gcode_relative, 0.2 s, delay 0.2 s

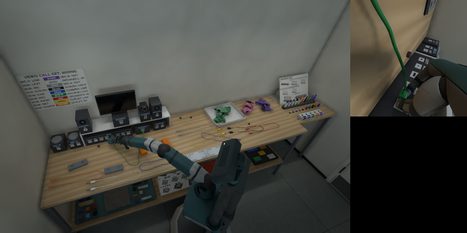R 926 -81 48, 62 -61 -49, 70 72 -2, 2, tips 18 35 124, 16 58 125, 6 45 63. Base. Camera -14 693 1282, 31 -69 -66, -90 -44 3

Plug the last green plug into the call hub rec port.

G91 G1 X-2.3 Y2.9 Z0.4 A0.0 B0.0 C0.0 S2.2
M100 (thumb) -0.4 -20.6 7.5
M100 (index) -3.6 19.9 8.1
M100 (base) 0.2 0.0 -0.1
